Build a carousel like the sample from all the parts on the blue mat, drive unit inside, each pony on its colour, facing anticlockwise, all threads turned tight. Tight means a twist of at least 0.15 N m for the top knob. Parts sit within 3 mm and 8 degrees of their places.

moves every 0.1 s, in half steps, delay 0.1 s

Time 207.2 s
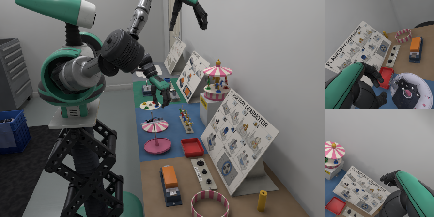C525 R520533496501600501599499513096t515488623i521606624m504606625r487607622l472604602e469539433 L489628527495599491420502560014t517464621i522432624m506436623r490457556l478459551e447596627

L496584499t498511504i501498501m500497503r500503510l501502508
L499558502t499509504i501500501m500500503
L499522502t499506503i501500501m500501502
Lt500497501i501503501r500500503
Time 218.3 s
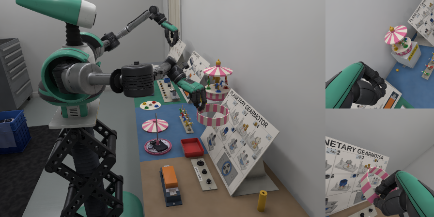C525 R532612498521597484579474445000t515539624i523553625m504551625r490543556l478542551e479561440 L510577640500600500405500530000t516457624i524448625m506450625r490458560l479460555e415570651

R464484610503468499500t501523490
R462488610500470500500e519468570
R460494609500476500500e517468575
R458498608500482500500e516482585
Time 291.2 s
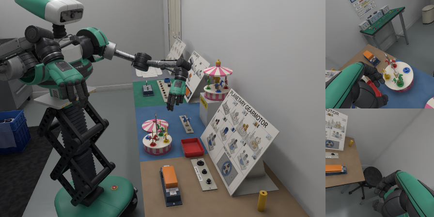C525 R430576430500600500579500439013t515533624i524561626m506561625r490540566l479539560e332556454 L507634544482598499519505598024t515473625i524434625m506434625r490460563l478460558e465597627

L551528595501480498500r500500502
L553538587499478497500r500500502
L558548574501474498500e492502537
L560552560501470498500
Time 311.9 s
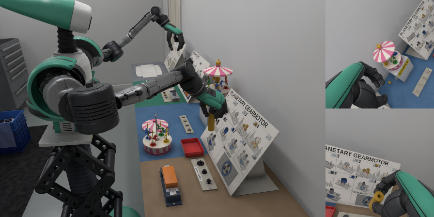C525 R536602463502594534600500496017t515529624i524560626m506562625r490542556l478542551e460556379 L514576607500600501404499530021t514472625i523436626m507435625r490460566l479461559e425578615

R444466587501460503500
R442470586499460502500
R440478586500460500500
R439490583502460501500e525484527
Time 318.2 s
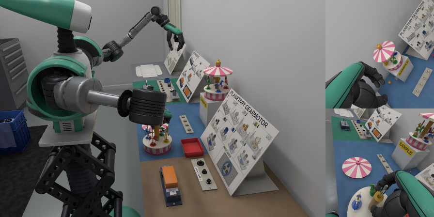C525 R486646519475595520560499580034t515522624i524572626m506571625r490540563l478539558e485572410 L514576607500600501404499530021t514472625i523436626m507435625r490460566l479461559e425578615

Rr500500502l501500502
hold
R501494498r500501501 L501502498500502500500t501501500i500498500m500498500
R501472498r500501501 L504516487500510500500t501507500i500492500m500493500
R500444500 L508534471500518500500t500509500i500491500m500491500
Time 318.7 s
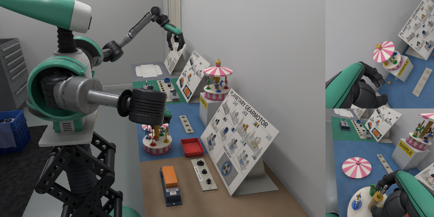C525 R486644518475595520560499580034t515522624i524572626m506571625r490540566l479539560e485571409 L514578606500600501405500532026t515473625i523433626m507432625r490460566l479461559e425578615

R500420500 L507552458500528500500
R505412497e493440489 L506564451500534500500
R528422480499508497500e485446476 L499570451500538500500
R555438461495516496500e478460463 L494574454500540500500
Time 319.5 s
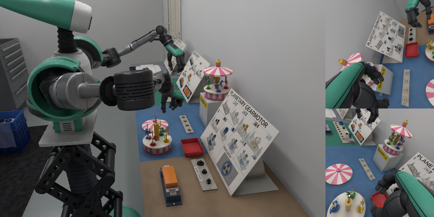C525 R504618505482596519573500568034t515522624i524572626m506571625r490540566l479539560e477555397 L511606589500600501433499574040t515481625i523426626m507426625r490460566l479461559e420588615

R564452422492524493500 L463576471497538501500
R555452415491526495500 L461576470497538501500
R547450408491526495500 L461576470500538500500
R542448404491526497500 L459576470500540500500
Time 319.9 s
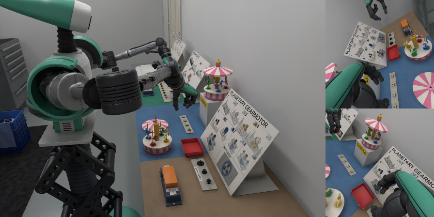C525 R516608487489598517584500554034t515522624i524572626m506571625r490540566l479539560e469552387 L503621583500600500455500589040t515481625i523426626m507426625r490460566l479461559e414591615

R539446401491526497500 L457576471500540500500
R539446401491526497500 L454576472499538502500
R539450401491526497500e458494469 L451578475499538502500
R537452401491526497500 L447578476499538502500
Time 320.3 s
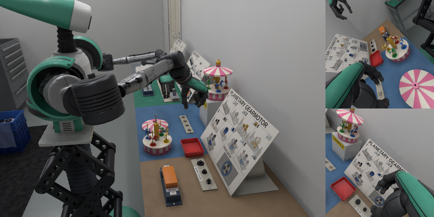C525 R524597467494599513593501537034t515522624i524572626m506571625r490540566l479539560e459552379 L493637577500600500481500598040t515481625i523426626m507426625r490460566l479461559e411595614

R535454400491526497500 L444578477500538500500
R532454397491524497500 L446574478500538500500
R531458394491522497500 L453564482500532500500
R531460394492522499500 L465546486499522502500
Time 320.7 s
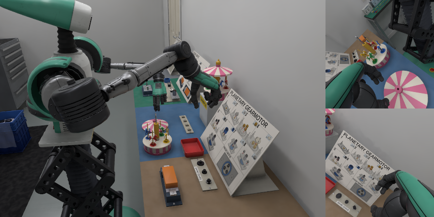C525 R532587443498600508598500518034t515522624i524572626m506571625r490540566l479539560e452554374 L482654573501600500509500600040t515481625i523426626m507426625r490460566l479461559e407598614

R529462394492522499500 L481524494501512503500
R527462393492522499500
R526466391492520499500 L500500500500500500500
R524468394492518499500e484500492
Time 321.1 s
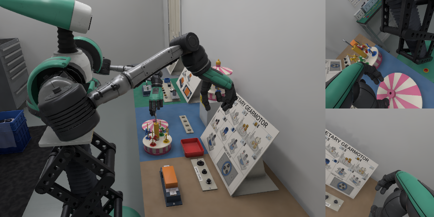C525 R537581423499600504600501505034t515522624i524572626m506571625r490540566l479539560e447556371 L480656572500600500512500599040t515481625i523426626m507426625r490460566l479461559e407598613

R521472412492516499500e489494496
R515478435494512498500
R509488465496508499500
hold
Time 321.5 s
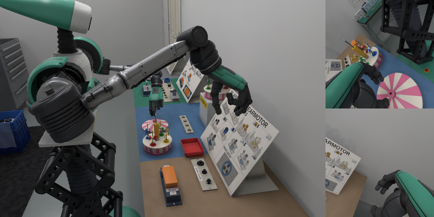C525 R540576409500600500600500496034t515522624i524572626m506571625r490540566l479539560e446556371 L480656572500600500512500599040t515481625i523426626m507426625r490460566l479461559e407598613

hold
hold
hold
hold
L497518501
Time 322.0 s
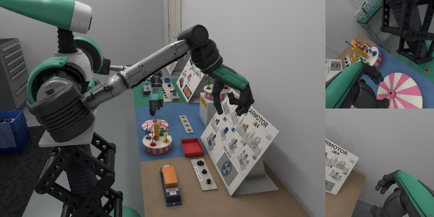C525 R540576409500600500600500496034t515522624i524572626m506571625r490540566l479539560e446555371 L480656572500600500512500599040t515481625i523426626m507426625r490460566l479461559e407598613

L497536503
L497548503
L499548502
L500540500
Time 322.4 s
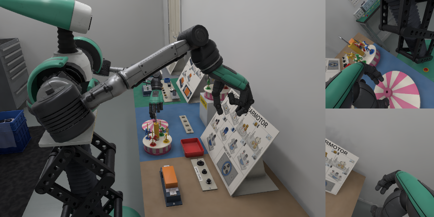C525 R540576409500600500600500496034t515522624i524572626m506571625r490540566l479539560e446555371 L480663572500600500512500599040t515481625i523426626m507426625r490460566l479461559e407602612

L500528500
L500514500
L500506500
hold
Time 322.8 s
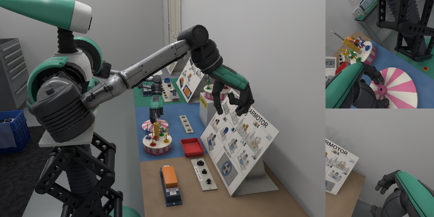C525 R540577409500600500600500496034t515522624i524572626m506571625r490540566l479539560e446555371 L480668572500600500512500599040t515481625i523426626m507426625r490460566l479461559e407603611

hold
Lt500495500i500504500m500503500
Lt500493500i500507500m500505500
Lt500493500m500505500
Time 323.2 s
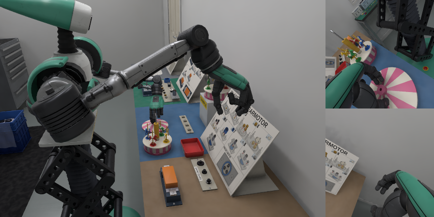C525 R540576409500600500600500496034t515522624i524572626m506571625r490540566l479539560e446555371 L480668572500600500512500599033t515477625i523430626m507428626r490460566l479461559e407603611

Lt500494500i500507500m500506500
Lt500495500i500507500m500506500
Lt500495500i500507500m500506500
Lt500495500i500507500m500506500
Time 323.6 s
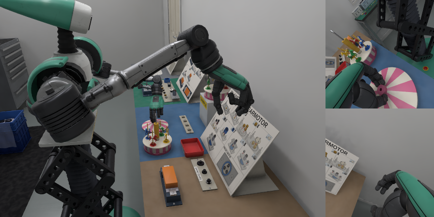C525 R540576409500600500600500496034t515522624i524572626m506571625r490540566l479539560e446555371 L480668572500600500512500599019t515471625i524437626m507435626r490460566l479461559e407603611

Lt500498499i500503499m500501499
Lt501492497i499505498m500503498r500500499
Lt502485495i499507497m499506497r500500497l500500497
Lt502481494i498510497m499508497
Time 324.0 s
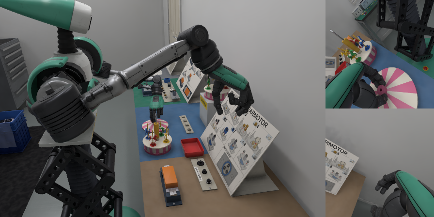C525 R540576409500600500600500496034t515522624i524572626m506571625r490540566l479539560e446555371 L480668573500600500512500599017t515470624i524439626m506436625r490460565l479461559e407603611

Lr500500497
Lr500500497l501499498
Lr500500497l501499498
Lr500500497l501499498
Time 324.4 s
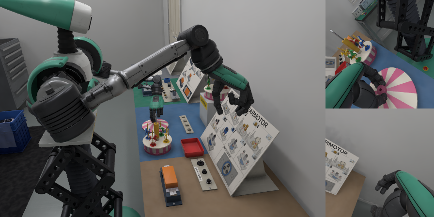C525 R540576409500600500600500496034t515522624i524572626m506571625r490540566l479539560e446555371 L480668572500600500512500599016t515469624i524440626m506437625r490460561l479460555e407603611

L500496500r500500497l500500498
L500480500e500484506
L503458499r500499497l500500498
L515434488
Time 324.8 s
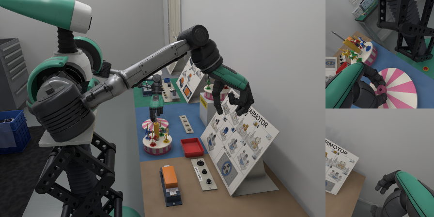C525 R540576409500600500600500496034t515522624i524572626m506571625r490540566l479539560e446555371 L480664573500600500512500599016t515469624i524440626m506437625r490460558l479460553e407601612

L525418475500498500500
L537406464i499510496r499499499l500499499
L542406457500496500500
L544410449500492500500
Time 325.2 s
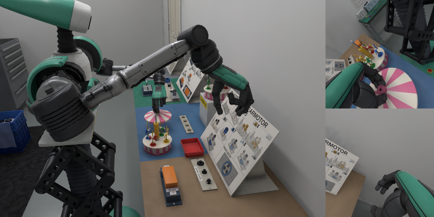C525 R540577409500600500600500496034t515522624i524572626m506571625r490540566l479539560e446555371 L487646566500600500511500599015t514469624i524440626m506437625r490458557l478459551e413600611

L542414442500488500500i498509497r500499499
L540418437500486500500
L538422430500482500500
L536428423498482499500
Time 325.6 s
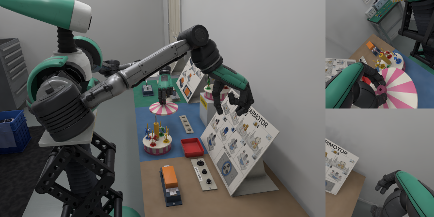C525 R540576409500600500600500496034t515522624i524572626m506571625r490540566l479539560e446555371 L495630553500600501501499600015t514469624i524440626m506437625r490458556l478458551e425602607

L536436417498482499500
L535446413498484499500
L534456410500486500500
L528470423500490500500
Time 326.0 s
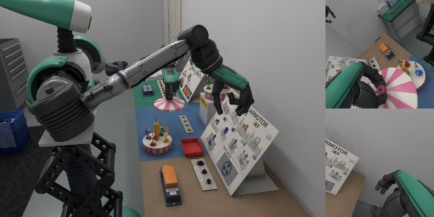C525 R540576409500600500600500496034t515522624i524572626m506571625r490540566l479539560e446555371 L503618535499600500490500599015t514469624i524440626m506437625r490458556l478458551e439603599

L519480441499492497500
L511490468499496497500
L502496488
hold
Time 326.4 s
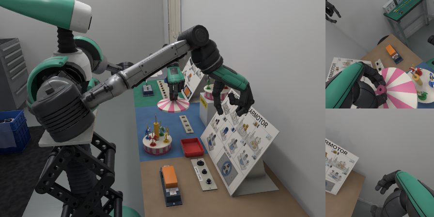C525 R540577409500600500600500496034t515522624i524572626m506571625r490540566l479539560e446555371 L505616527500600500486500599015t514469624i524440626m506437625r490458556l478458551e444603595

hold
hold
hold
L482500492
L459502484
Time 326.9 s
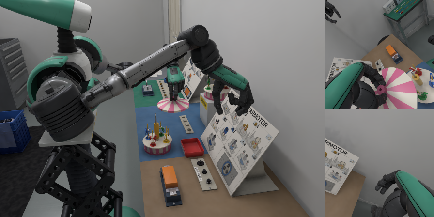C525 R540577409500600500600500496034t515522624i524572626m506571625r490540566l479539560e446555371 L505616527500600500486500599015t514469624i524440626m506437625r490458556l478458551e444603595

L440506476
L432506471
L428506470
L432506471
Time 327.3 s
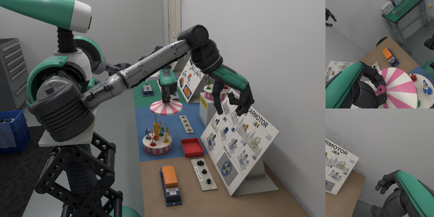C525 R540576409500600500600500496034t515522624i524572626m506571625r490540566l479539560e446555371 L493617522501600500486500599015t514469624i524440626m506437625r490458556l478458551e438605598

L452512480
L472514489
R500500500 L489510496
hold
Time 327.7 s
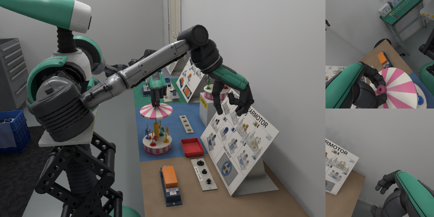C525 R540576409500600500600500496034t515522624i524572626m506571625r490540566l479539560e446555371 L484619518500600500486500599015t514469624i524440626m506437625r490458556l478458551e434607599

hold
hold
L500500500
L500504500
L500508500
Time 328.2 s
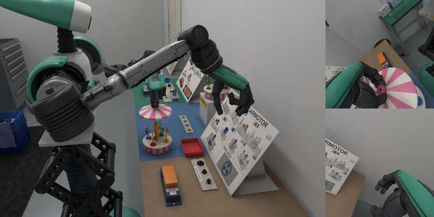C525 R540577409500600500600500496034t515522624i524572626m506571625r490540566l479539560e446555371 L484620518500600500486500599015t514469624i524440626m506437625r490458556l478458551e434607599

L500510500
L500510500
L500510500
L500506500i498510496r500499500
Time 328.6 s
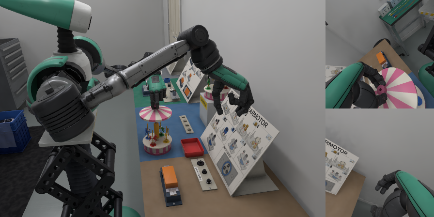C525 R540577409500600500600500496034t515522624i524572626m506571625r490540566l479539560e446555371 L484622518500600500486500599015t514469624i524440626m506437625r490458556l478458551e433608600

hold
L500500500
hold
hold
L500518500
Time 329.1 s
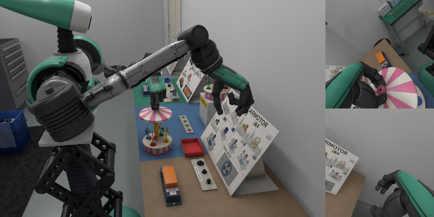C525 R540577409500600500600500496034t515522624i524572626m506571625r490540566l479539560e446555371 L484622518500600500486500599015t514469624i524440625m506437625r490457556l478458551e433608600

L498536499
L497546501
L500542500
L500532500
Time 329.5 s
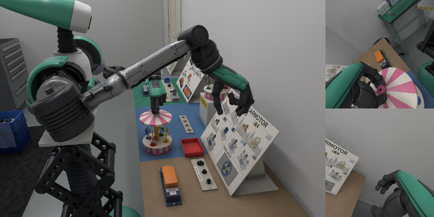C525 R540577409500600500600500496034t515522624i524572626m506571625r490540566l479539560e446555371 L484630519500600500486500599015t514469624i524440625m506437625r490457556l478458551e430610600

L500522500
hold
hold
hold
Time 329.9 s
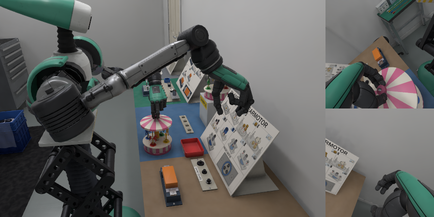C525 R540577409500600500600500496034t515522624i524572626m506571625r490540566l479539560e446555371 L484634518500600500486500599015t514469624i524440625m506437625r490457556l478458551e428611600

L500500500t502491498i499505499m500504499
Lt500499500i500501500m500501500
Lt500501500i500499500m500499500
Lt500501500i500499500m500498500
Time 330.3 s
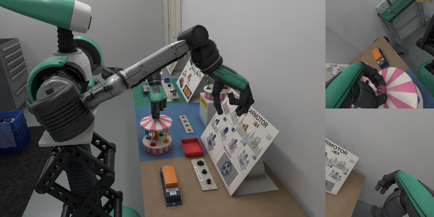C525 R540577409500600500600500496034t515522624i524572626m506571625r490540566l479539560e446555371 L484634518500600500486500599017t514471625i524439626m506437625r490457556l478458551e428611600

Lt500502500i500498500m500497500
Lt500502500i500497500m500497500
Lt500507500i500490500m500493500r500502503l500501501
Lt501505500i500492500m500495500r500503504l500502505
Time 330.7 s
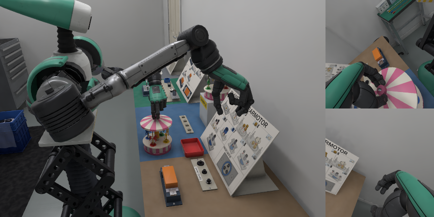C525 R540577409500600500600500496034t515522624i524572626m506571625r490540566l479539560e446555371 L484634518500600500486500599023t514473625i524436626m506433625r490457556l478459551e428611600

Lr500502507
Li499498500l500501503
Lr500500504l501500502
hold
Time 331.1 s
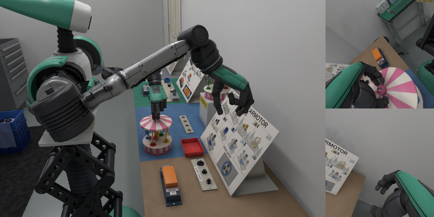C525 R540577409500600500600500496034t515522624i524572626m506571625r490540566l479539560e446555371 L484634518500600500486500599033t515477624i524429626m506429625r490460563l478461556e428611600

Lr500500502l501500502
Ll500500502
hold
Lr500500501l500500502
hold
L500486500
L501462503
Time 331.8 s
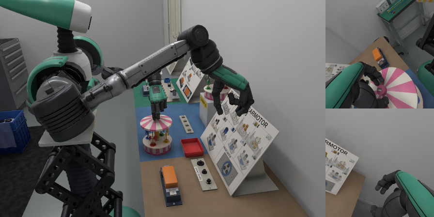C525 R540577409500600500600500496034t515522624i524572626m506571625r490540566l479539560e446555371 L484633518500600500486500599034t515477624i523429626m506429625r490460566l479461560e429610600

L511458510498490499500
L530478525498478499500
L546500538498466499500
L552512547500462500500
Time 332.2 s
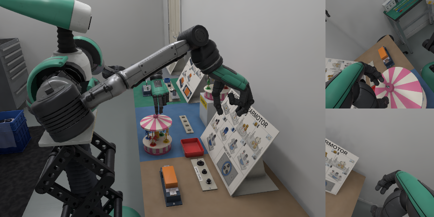C525 R540577409500600500600500496034t515522624i524572626m506571625r490540566l479539560e446555371 L489628523500600499473501596034t515477624i523429626m506429625r490460566l479461560e429608601

L553518549498460499500t500502500i500498500m500498500
L553520551498460499500
L548520554498460499500
L542522558501460498500
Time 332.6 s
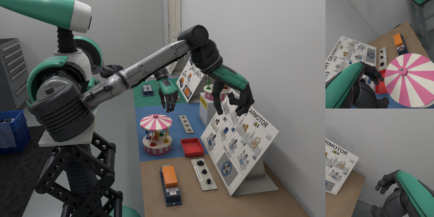C525 R540577409500600500600500496034t515522624i524572626m506571625r490540566l479539560e446555371 L500632533500600498447502585037t515479624i523427626m506427625r490460566l479461560e425607604

L536524563501460498500
L534526568499460497500
L527528572499460497500e465484522
L522528575499460497500
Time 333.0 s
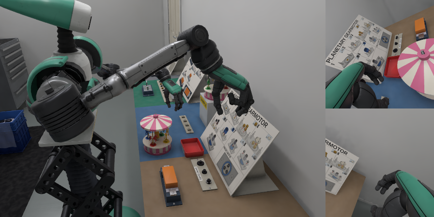C525 R540577409500600500600500496034t515522624i524572626m506571625r490540566l479539560e446555371 L507637547502600498425503566037t515479624i523427626m506427625r490460566l479461560e419605607

L516528573501460498500
L512526567501460498500
L505526561501460498500
L500526557499460497500
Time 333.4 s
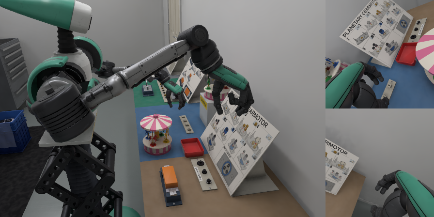C525 R540576409500600500600500496034t515522624i524572626m506571625r490540566l479539560e446555371 L510643561503600498409504542037t515479624i523427626m506427625r490460566l479461560e412603610

L493526553499460497500
L489524547501460498500
L486524544501460498500
L486524544501460498500
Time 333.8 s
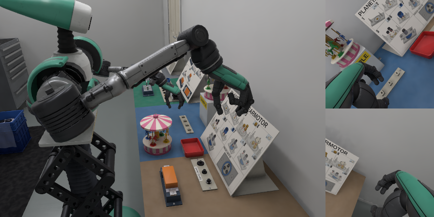C525 R540577409500600500600500496034t515522624i524572626m506571625r490540566l479539560e446555371 L508649571505600499401505515037t515479624i523427626m506427625r490460566l479461560e405601612

L484524543501460498500
L484524543500460500500
L487520538500464500500
L490516530501472498500
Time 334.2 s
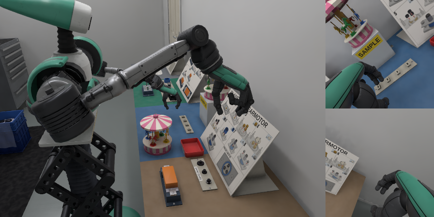C525 R540577409500600500600500496034t515522624i524572626m506571625r490540566l479539560e446555371 L505653580506600500401506487037t515479624i523427626m506427625r490460566l479461560e400601612

L494512519503482499500
L497506509502492501500
L499500502
L500498500500500500500
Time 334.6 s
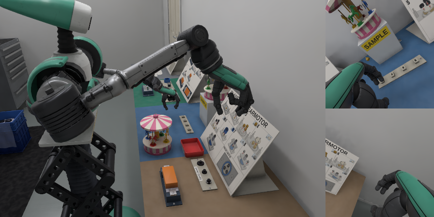C525 R540577409500600500600500496034t515522624i524572626m506571625r490540566l479539560e446555371 L504655583506600501402506479037t515479624i523427626m506427625r490460566l479461560e399602612

hold
hold
B499502497
B497508487
B494518472
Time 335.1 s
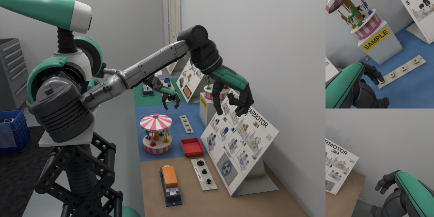C525 R539577407500600500600500495034t515522624i524572626m506571625r490540566l479539560e443555371 L505655582506600501402506480037t515479624i523427626m506427625r490460566l479461560e400602613

B492528456
B490536444
B488541434
B487545428
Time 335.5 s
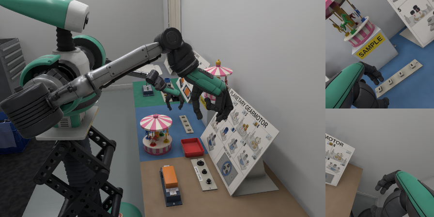C525 R519576402500600500598500480034t515522624i524572626m506571625r490540566l479539560e420555380 L512655579506600500400506495037t515479624i523427626m506427625r490460566l479461560e413602625

L500500500 B487547425
B487546427
B488543432
B489538440
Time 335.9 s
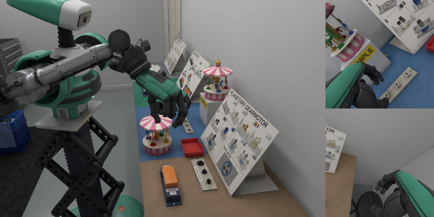C525 R491576398500600500592500460034t515522624i524572626m506571625r490540566l479539560e389555397 L520655573506600499401506516037t515479624i523427626m506427625r490460566l479461560e433602638

B491531451
B493521466
B496512482
hold
